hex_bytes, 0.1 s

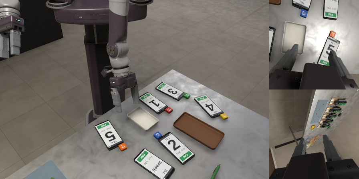R -430 426 693, 8 69 -72, 88 -39 -27, 47. L -20 632 653, 17 90 -40, -71 -17 -68, 83. Camera 1592, 1 65 76, 100 -1 0

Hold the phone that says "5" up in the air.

8007FF8008008008008157508DA83F81D8768CB1DF
